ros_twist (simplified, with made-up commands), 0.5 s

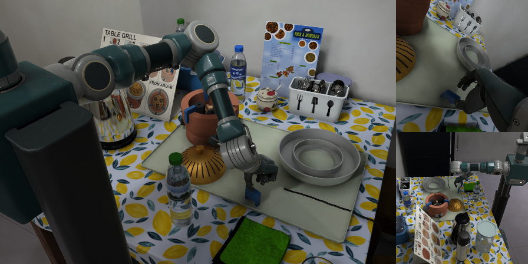R -199 -479 84, 0 0 -100, -13 -99 0, 28, tips 15 25 124, 24 68 126, 7 68 126, -10 40 66, -21 39 59. Base. Camera -560 183 845, 53 -60 -60, -77 -63 -4

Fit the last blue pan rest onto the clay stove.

twist: {linear: {x: 0.008, y: 0.001, z: -0.006}, angular: {x: 0.00, y: 0.00, z: 0.00}}
gripper: {position: 0.028}
thumb: {thumb_x: 0.000, thumb_y: 0.000, thumb_z: 0.000}
index: {index_x: 0.000, index_y: 0.000, index_z: 0.000}
middle: {middle_x: 0.000, middle_y: 0.000, middle_z: 0.000}
ring: {ring_x: 0.000, ring_y: 0.000, ring_z: 0.000}
little: {little_x: 0.000, little_y: 0.000, little_z: 0.000}
cmd_vel: {linear: {x: 0.000, y: 0.000}, angular: {z: 0.000}}
